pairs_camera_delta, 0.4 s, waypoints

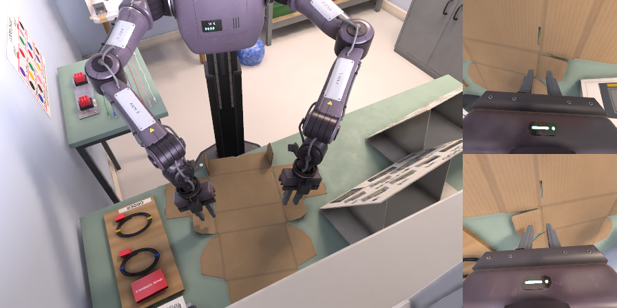R -74 187 965, 32 67 67, 94 -30 -15, 26. L 185 145 975, -16 75 65, 97 1 24, 26. Base. Camera 1764, -6 -63 -78

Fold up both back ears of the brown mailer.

R: position x=-46 y=+18 z=+12 rotation rx=-1.2 ry=-5.1 rz=+4.2 | L: position x=+46 y=+4 z=+17 rotation rx=+0.9 ry=+5.1 rz=-4.2 | base forward=+0 left=+0 turn_left=+0.0
